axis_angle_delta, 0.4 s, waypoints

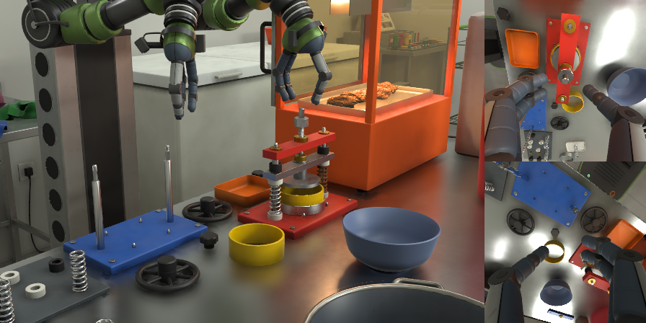R 469 -182 263, 0 1 -100, -58 82 0, 46, tips 0 -32 146, 12 31 147, -12 30 147. L 570 57 264, 0 0 -100, 100 0 0, 50, tips 0 34 145, 12 -33 146, -12 -33 147. Base. Camera 1282 -932 488, -63 72 -29, 75 66 0

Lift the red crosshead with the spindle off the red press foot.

right position: 0.0 0.0 0.0; rotation: 0.30 0.38 -0.88 0.1; gripper: 4.5; thumb: 0.0 0.0 0.0; index: 0.0 0.0 0.0; middle: 0.0 0.0 0.0
left position: -0.1 0.1 -10.0; gripper: 5.0; thumb: 0.0 0.0 0.0; index: 0.0 0.0 0.0; middle: 0.0 0.0 0.0
base: 0.0 0.0 0.0
